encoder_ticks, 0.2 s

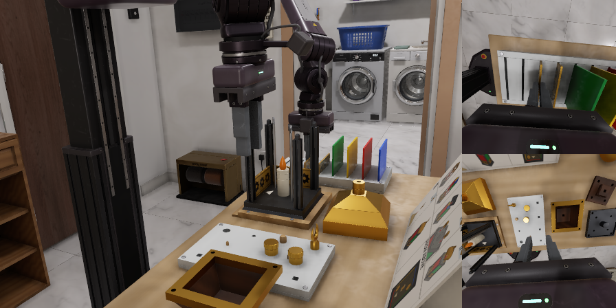R joints 88 48 -112 91 -67 -2 -47, 492 -264 207, 0 0 -100, 0 -100 0, 28. L joints 64 38 -114 79 -47 -13 40, 429 233 29, 0 0 -100, 100 -1 0, 3. Torso joints 945. Base. Camera 758 -798 376, -47 83 -29, 88 47 -6
3048,2591,779,3085,1289,2024,1519,28,2779,2484,757,2945,1508,1903,2500,3,945,0,0,2048

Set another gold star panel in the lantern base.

3048,2591,779,3086,1289,2024,1519,28,2788,2494,760,2961,1499,1900,2504,0,945,0,0,2048
